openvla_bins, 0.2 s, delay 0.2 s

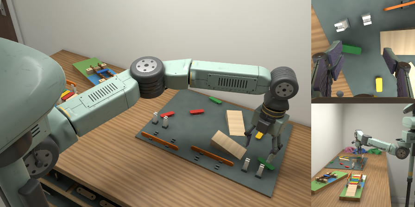R 326 144 865, -3 80 59, -71 -43 55, 72. Base. Camera 693, 2 -80 -60

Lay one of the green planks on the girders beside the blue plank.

131 135 130 128 128 128 153 128 128 128
